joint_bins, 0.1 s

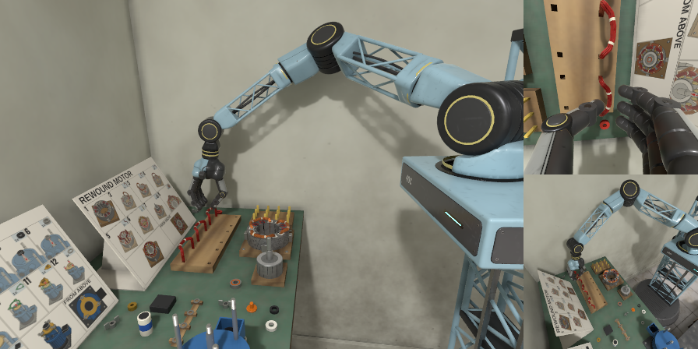R joints 60 67 48 83 -57 48 9, 759 -404 856, 14 -1 -99, 99 -8 14, 21, tips 0 -23 176, 30 21 178, 0 21 178, -30 21 178. Torso joints 563. Base. Camera 438 639 1292, 10 -95 -30, -99 -10 -4

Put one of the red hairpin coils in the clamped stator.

127 129 127 128 128 127 128 36 128 128 128 128 128 128 128 128 128 128 128 128 128 128 128 128
